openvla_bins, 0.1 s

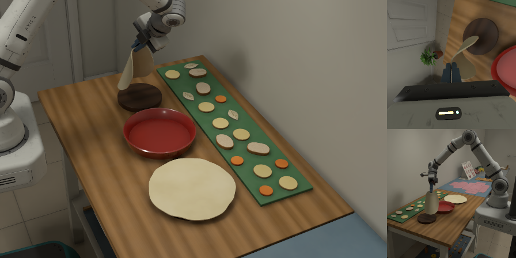R -180 -260 1747, -55 34 77, 56 83 4, 3. Base. Camera 1125, 5 -78 -62

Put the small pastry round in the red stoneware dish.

133 138 117 128 136 134 11 128 128 128
